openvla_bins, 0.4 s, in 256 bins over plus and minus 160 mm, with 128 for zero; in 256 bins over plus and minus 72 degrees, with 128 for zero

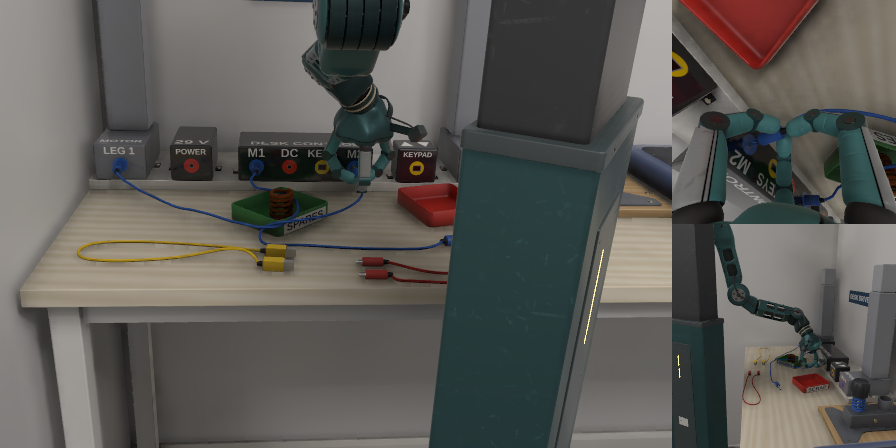R 37 -65 1163, -5 82 56, -82 29 -50, 11, tips 0 -14 136, 11 6 132, -13 7 136. Base. Camera 1189, 4 -92 -38

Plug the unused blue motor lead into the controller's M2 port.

126 125 135 129 130 129 13 128 128 128 128 128 128 128 128 128 128 128 128
